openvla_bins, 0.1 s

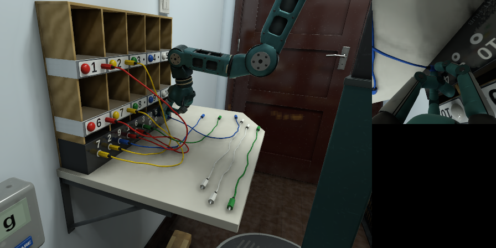R -70 -32 962, -46 65 61, -80 -60 3, 20, tips 0 30 107, 9 5 149, -13 7 150. Base. Camera 353, 4 -94 -35

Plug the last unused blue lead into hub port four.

127 128 129 128 128 128 29 128 128 128 128 128 128 128 128 128 128 128 128
